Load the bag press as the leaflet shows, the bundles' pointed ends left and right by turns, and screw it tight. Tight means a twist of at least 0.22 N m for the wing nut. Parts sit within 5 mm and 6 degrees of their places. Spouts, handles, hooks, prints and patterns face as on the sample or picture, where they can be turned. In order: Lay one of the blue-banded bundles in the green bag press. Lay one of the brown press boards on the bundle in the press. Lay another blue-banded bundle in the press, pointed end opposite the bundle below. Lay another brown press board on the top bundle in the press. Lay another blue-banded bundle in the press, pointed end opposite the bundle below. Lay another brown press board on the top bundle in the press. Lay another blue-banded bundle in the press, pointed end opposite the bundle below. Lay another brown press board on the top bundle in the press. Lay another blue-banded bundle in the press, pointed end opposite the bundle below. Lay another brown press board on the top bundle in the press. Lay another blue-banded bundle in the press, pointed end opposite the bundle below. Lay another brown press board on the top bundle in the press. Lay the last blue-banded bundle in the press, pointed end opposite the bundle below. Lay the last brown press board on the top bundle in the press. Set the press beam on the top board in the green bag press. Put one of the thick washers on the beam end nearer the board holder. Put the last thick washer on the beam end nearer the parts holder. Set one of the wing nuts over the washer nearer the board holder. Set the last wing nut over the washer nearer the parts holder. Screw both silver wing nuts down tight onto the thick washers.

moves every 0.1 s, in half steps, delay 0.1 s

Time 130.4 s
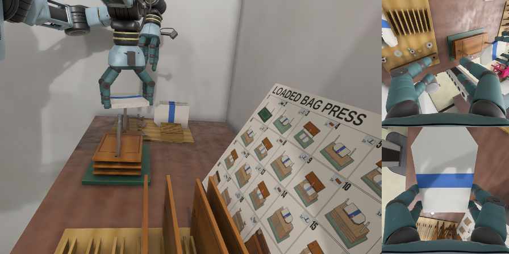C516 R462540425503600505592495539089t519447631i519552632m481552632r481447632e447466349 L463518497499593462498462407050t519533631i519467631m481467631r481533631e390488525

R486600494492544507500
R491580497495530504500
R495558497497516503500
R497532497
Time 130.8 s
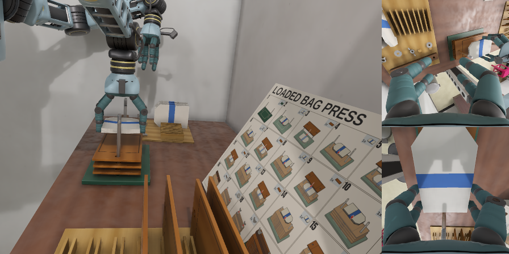C516 R460556424500600500598500517089t519447631i519552632m481552632r481447632e448472354 L463517497499593462498462407050t519533631i519467631m481467631r481533631e390488525

R497514497500502500500
hold
hold
hold
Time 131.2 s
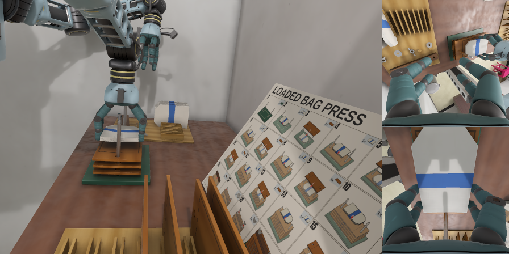C516 R460559424500600499599500516089t519447631i519552632m481552632r481447632e448474354 L463517497499593462498462407050t519533631i519467631m481467631r481533631e390488525

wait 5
R497506499
R499516498
R499526498
R499530498500502500500
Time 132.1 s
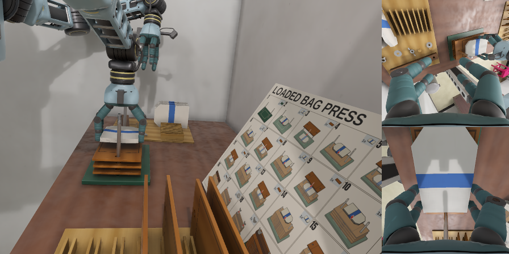C516 R460560424500600499599500516089t519447631i519552632m481552632r481447632e448475355 L463517497499593462498462407050t519533631i519467631m481467631r481533631e390488525

R499526498
R497520499
R497510499502500499500 L497498497
hold
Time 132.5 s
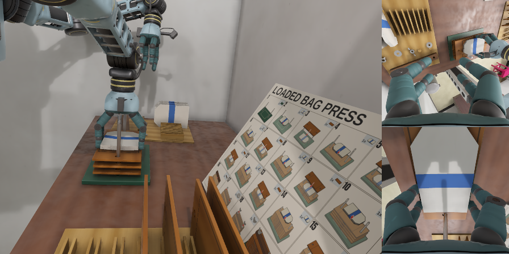C516 R460564424500600499599500515089t519447631i519552632m481552632r481447632e448477355 L463517497499593462498462407050t519533631i519467631m481467631r481533631e390488525

hold
hold
Rt500503501i500494501m500495501r500505500
R497498499t500501500i500498500m500498500r500502500
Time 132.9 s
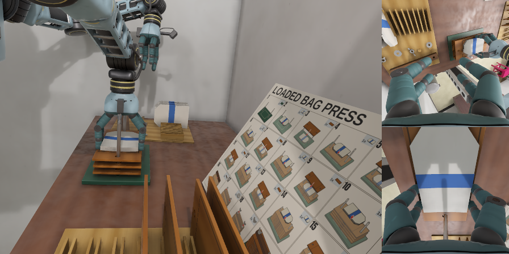C516 R460565424500600500599500515089t519447631i519552632m481552632r481447632e448477355 L463517497499593462498462407050t519533631i519467631m481467631r481533631e390488525

Rt500499500i500501500m500501500r500499500
R497496497t500497500i500503500m500503500r500497501
R497490497t500496500i500504500m500504500r500496500
R499482496r500497500
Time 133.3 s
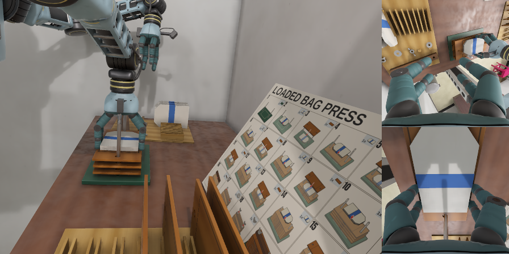C516 R460564424500600500599500515095t519444631i519555632m481555632r481444632e448477355 L463517497499593462498462407050t519533631i519467631m481467631r481533631e390488525

R499474498t500498500r500499500e498482501
R499470498i500502500m500502500r500499500
R497476499t500499500
Rr500499499
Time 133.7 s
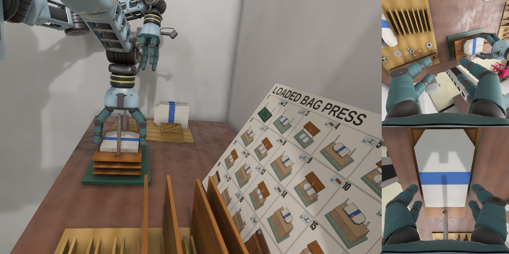C516 R460560424500600500599500515099t519442631i519558631m481558631r481443632e448474355 L463517497499593462498462407050t519533631i519467631m481467631r481533631e390488525

Rr500499499
hold
hold
R499476496t500511500i500489500m500489500r500511500 Lt500512500i500488500m500488500r500512500
R499450496r500512500 Lt500524500i500476500m500476500r500524500
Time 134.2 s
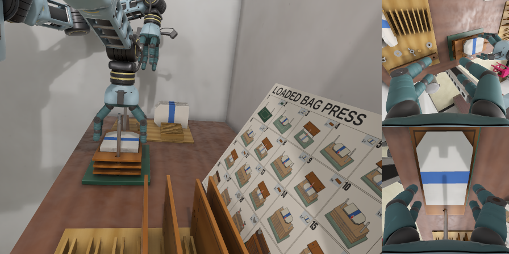C516 R460559424500600500599500515097t519443631i519557632m481557632r481443631e448473354 L463517497499593462498462407053t519535631i519466631m481466631r481534631e390488525

R499412498t500511500i500489500m500489500r500512500 Lt500534499i500466499m500466499r500534499
R499386496t500511500i500490500m500490500r500511500 Lt500529496i500470496m500469496r500531496
R502378485t500511500i500490500m500489500r500512500e490438474 Li500480496r500520496
R506388467t500511500i500489500m500489500r500512500
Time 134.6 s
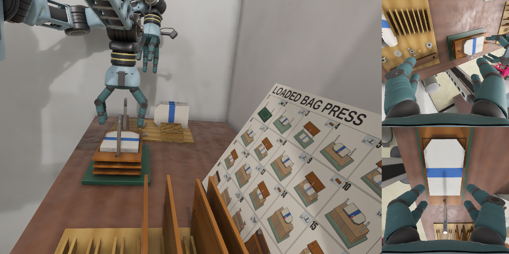C516 R460543424500600500599500515069t519459631i519544632m481544632r481458631e447466351 L463517497499593462498462407112t519570629i519432629m481432629r481568629e390488525

R517422434t500511500i500489500m500489500r500512500
R527456404500500500500t500512500i500489500m500489500r500512500 L499498496
R537482375499500498500t500512500i500488500m500488500r500512500
R542494359t500513500i500488500m500487500r500512500e487494383
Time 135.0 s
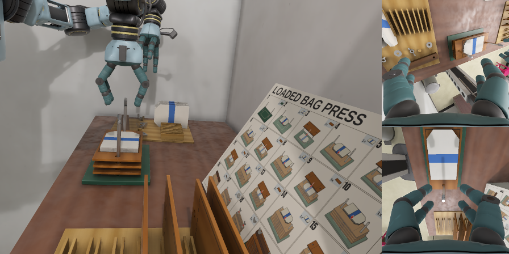C516 R464533411501600501599499515043t519472632i519531632m481531632r481471631e446460338 L463517497499593462498462407112t519572628i519428628m481428628r481571628e390488525

R544500352t500511499i500487499m500487499r500512499e480500381
R544500352t500506499i500492499m500493499r500506499e473502385
R543502350497500499500t500504500i500494500m500494500r500506500e466508389
R543502350t500501500i500498500m500498500r500502500e458510394
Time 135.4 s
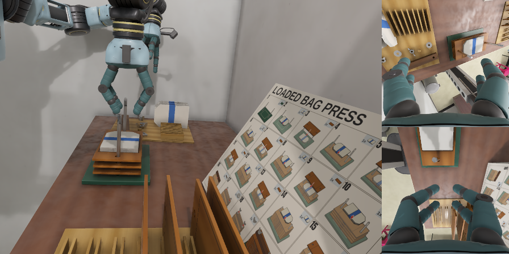C516 R471533388501600501599498515022t519482631i519520631m481520631r481481631e442460318 L463517497499593462498462407112t519572628i519428628m481428628r481571628e390488525

R543504350499500498500t500504499i500493498m500493498r500506498e454516399
R543506350t500502499i500497499m500497499r500502499e452520406
R543514350t500505499i500492498m500493498r500507498e450522415
R543522350497500499500t500500501i500499500m500499500r500501500
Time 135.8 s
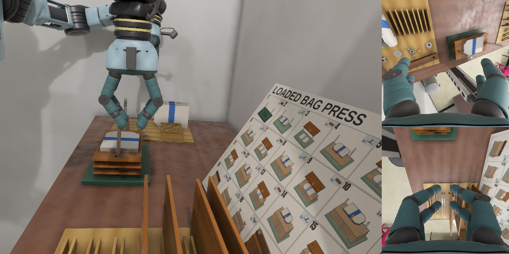C516 R479534364502600501599498515014t519485630i519516630m481516630r481485630e434463302 L463517497499593462498462407112t519572628i519428628m481428628r481571628e390488525

R544528352t500503500i500495499m500495499r500505499
R542532353t500497501i500503501m500503501r500497502
R542534353497500499500
R541536355499500496500e465526461
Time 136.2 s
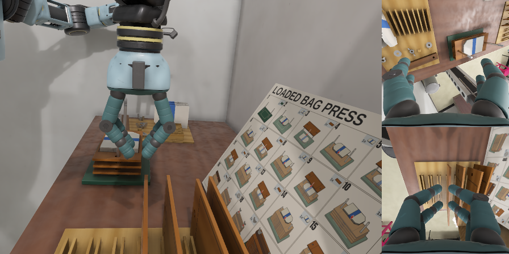C516 R486538341503600501599497515014t519485631i519515630m481515630r481486631e427468292 L463517497499593462498462407112t519572628i519428628m481428628r481571628e390488525

R537536371m500502501
R530534394
R519530427r500499500
R510524457
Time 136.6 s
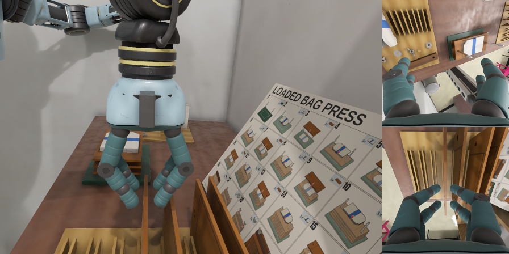C516 R491544323504600501599496515017t519484631i519516631m481517631r481484631e423471288 L463517497499593462498462407112t519572628i519428628m481428628r481571628e390488525

R505516482
R500508494
hold
hold
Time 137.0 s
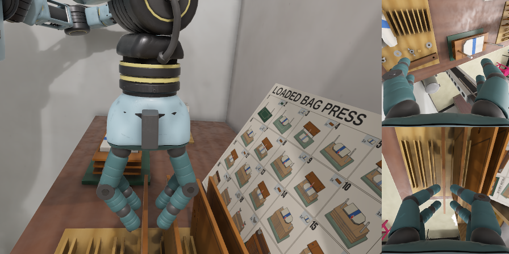C516 R492546321504600501599496515017t519484631i519516631m481517631r481483631e423472288 L463517497499593462498462407112t519572628i519428628m481428628r481571628e390488525

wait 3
L498500501
hold
R498500501
hold
hold
R496506501
R494514502
R492522502
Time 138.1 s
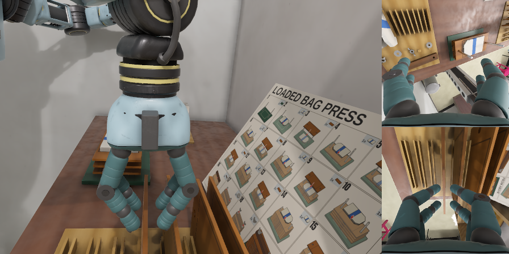C516 R492546321504600501599496515017t519484631i519516631m481517631r481483631e423473288 L463517497499593462498462407112t519572628i519428628m481428628r481571628e390488525

R494526502500498500500
R496534501
R497540499
R497538499500500500500
